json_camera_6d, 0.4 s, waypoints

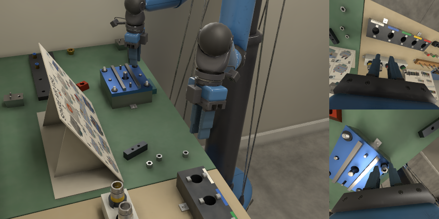R -114 -190 1574, -4 82 57, 28 -54 79, 27. L 84 52 988, -13 93 35, 49 36 -79, 24. Base. Camera 1711, 4 -82 -58
{"right": {"position": [-0.114, -0.190, 1.574], "rotation": [-0.960, -0.193, 0.203, 0.277, -0.542, 0.793], "gripper": 0.027}, "left": {"position": [0.084, 0.052, 0.988], "rotation": [0.863, -0.069, 0.500, 0.488, 0.364, -0.793], "gripper": 0.024}, "base": [0.000, 0.000, 0.000]}

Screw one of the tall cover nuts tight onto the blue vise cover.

{"right": {"position": [-0.114, -0.190, 1.574], "rotation": [-0.974, 0.096, -0.204, -0.222, -0.568, 0.793], "gripper": 0.007}, "left": {"position": [0.084, 0.051, 0.988], "rotation": [0.864, -0.070, 0.499, 0.488, 0.364, -0.793], "gripper": 0.024}, "base": [0.000, 0.000, 0.000]}
